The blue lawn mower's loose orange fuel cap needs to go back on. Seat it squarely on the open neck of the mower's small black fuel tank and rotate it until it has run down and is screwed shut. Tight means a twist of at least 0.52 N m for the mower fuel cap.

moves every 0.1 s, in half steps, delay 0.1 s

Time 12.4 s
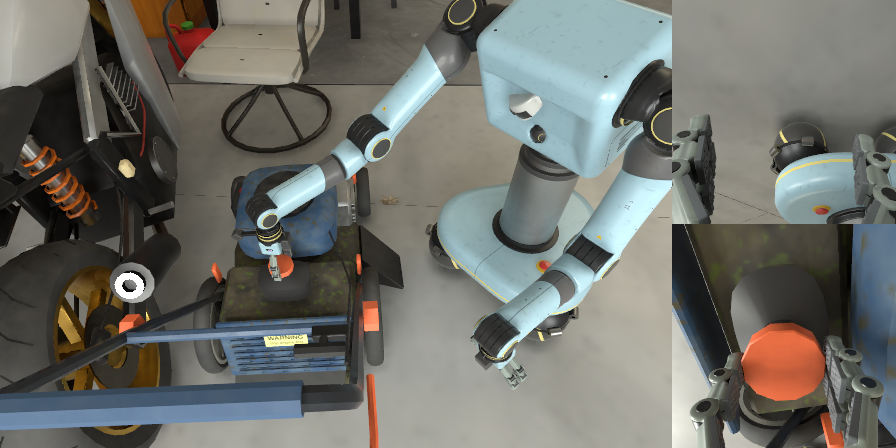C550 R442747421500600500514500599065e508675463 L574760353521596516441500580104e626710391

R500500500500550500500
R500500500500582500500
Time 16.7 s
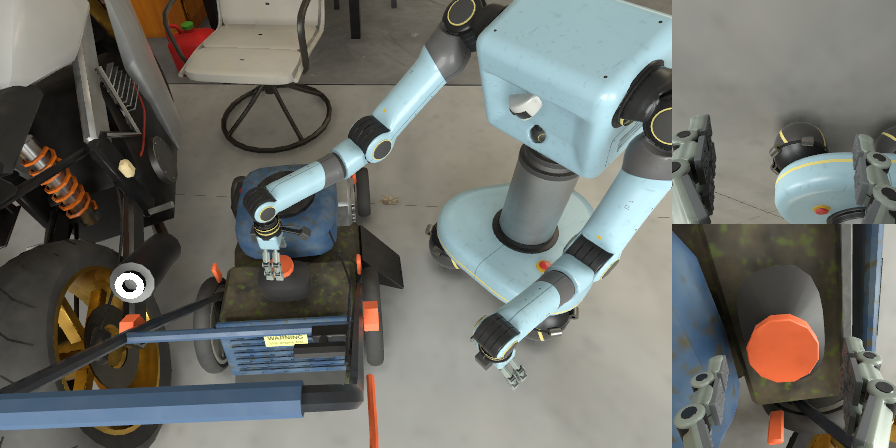C550 R442736421500600499488499401089e510679465 L574760353521596516441500580104e626710391

R534414523
R539432524502500500500
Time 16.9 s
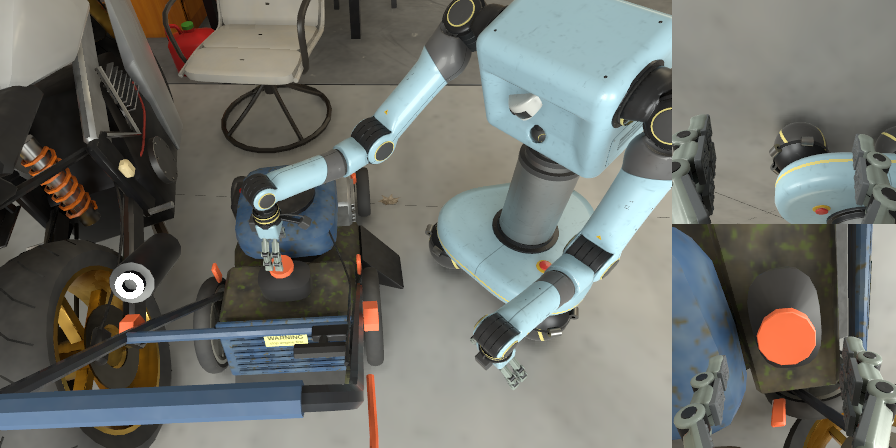C550 R444729422500600499488499401089e511680466 L574760353521596516440500580104e626710391

R534452521
R521476511
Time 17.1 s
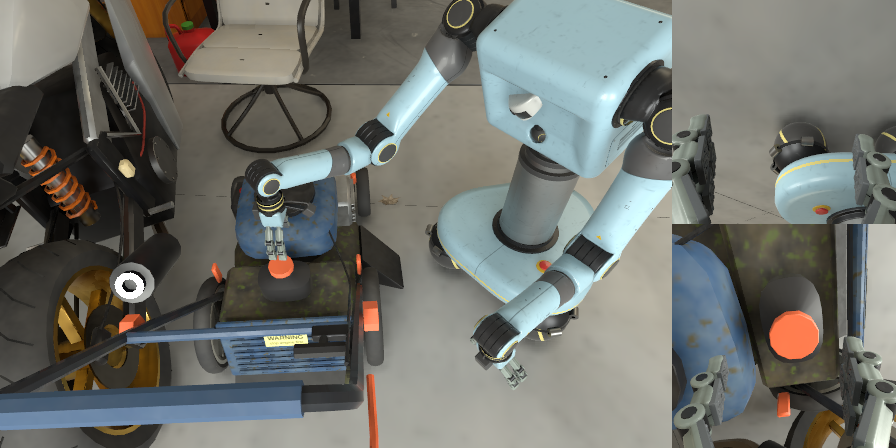C550 R448722425499600499488499401089e513684468 L574760353521596516440500580104e626710391

R508490506
hold
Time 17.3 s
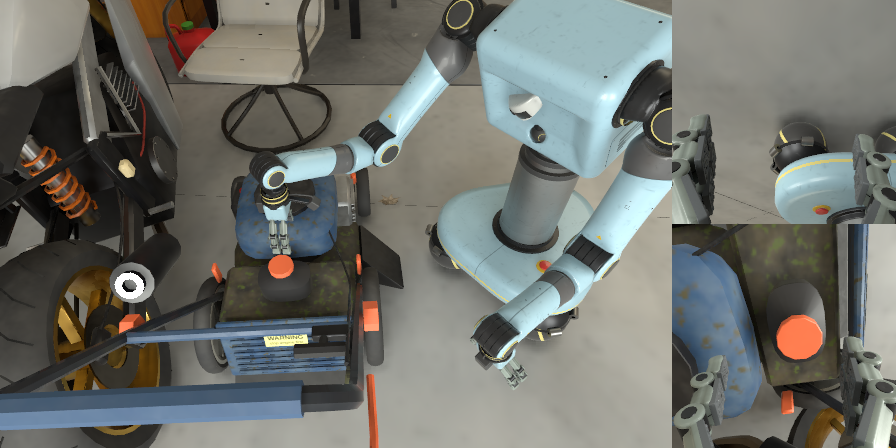C550 R450719426499600500488500401089e514685469 L574760353521596516440500580104e626710391

hold
hold
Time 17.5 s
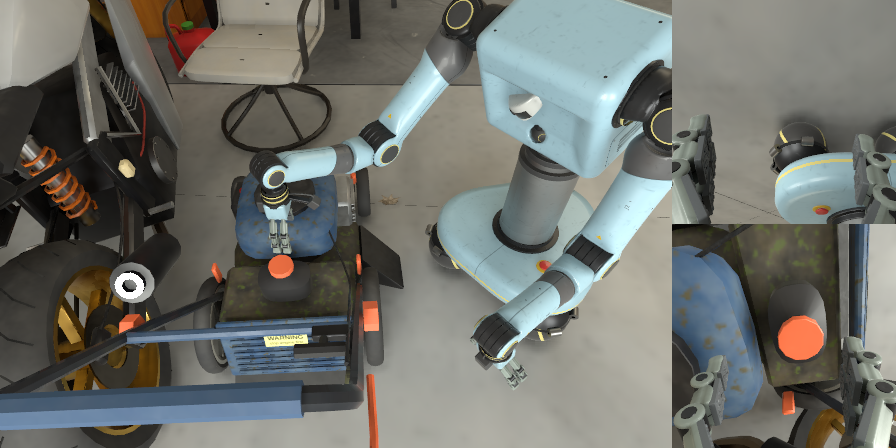C550 R450719426500600500488500401089e514685469 L574760353521596516441500580104e626710391

hold
hold
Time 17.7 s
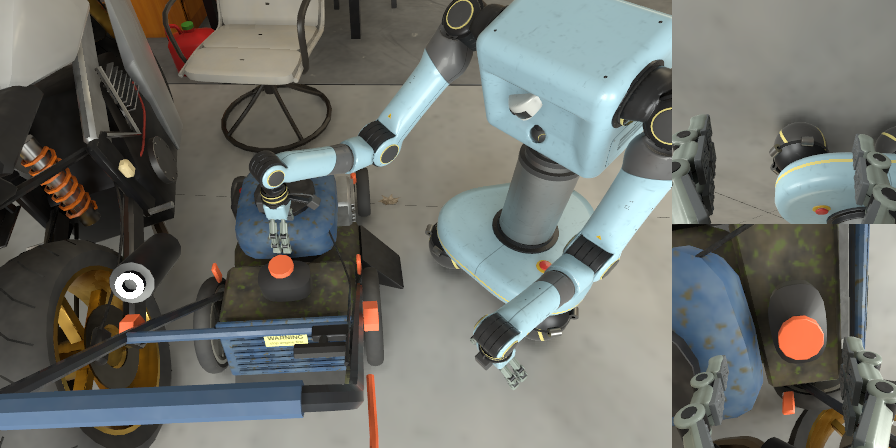C550 R450719426500600500488500401089e514685469 L574760353521596516441500580104e626710391

hold
hold
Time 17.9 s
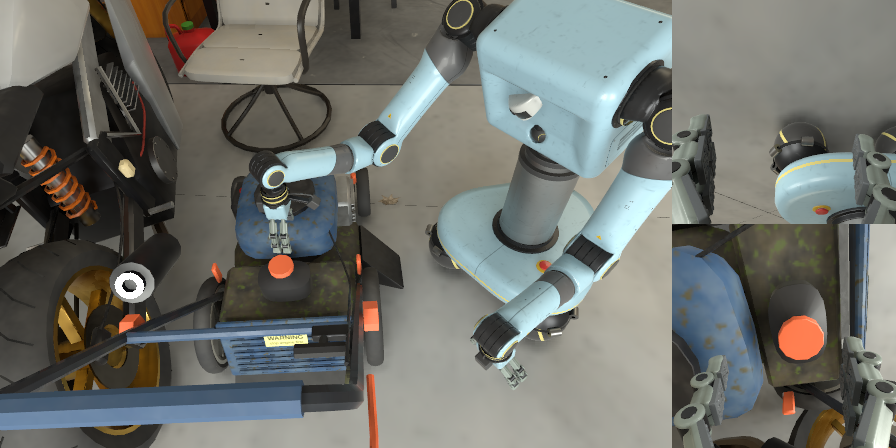C550 R450719426500600500488500401089e514685469 L574760353521596516441500580104e626710391

hold
hold
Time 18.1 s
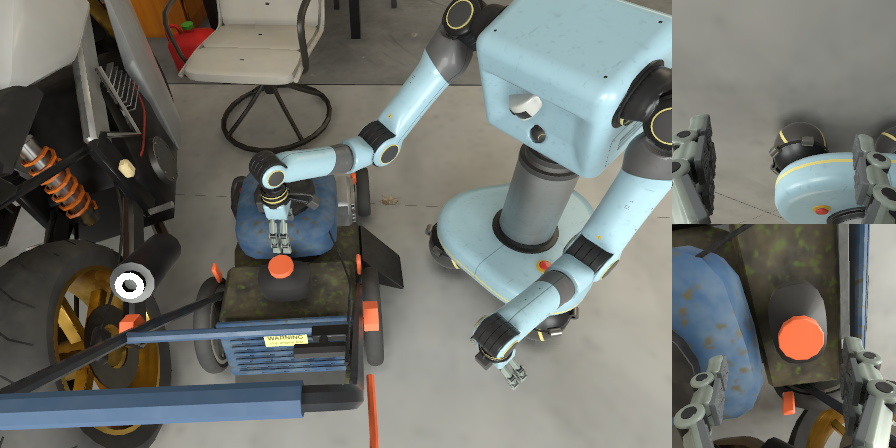C550 R450719426500600500488500401089e514685469 L574760353521596516441500580104e626710391

hold
hold
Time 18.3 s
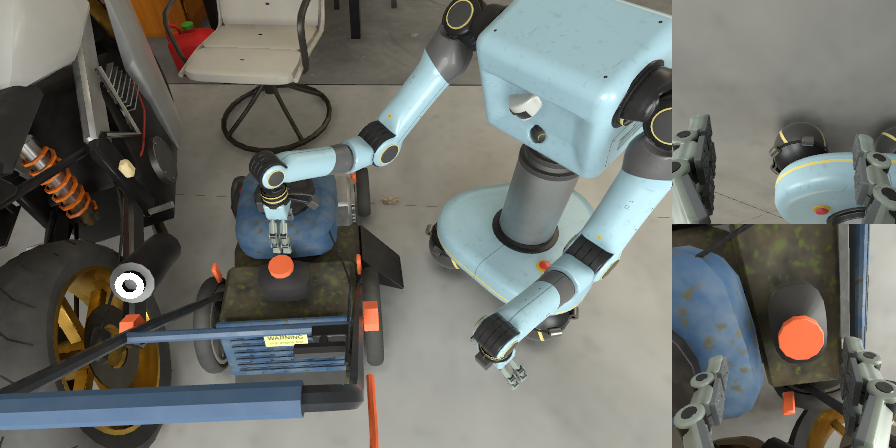C550 R450719426500600500488500401089e514685469 L574760353521596516441500580104e626710391

done
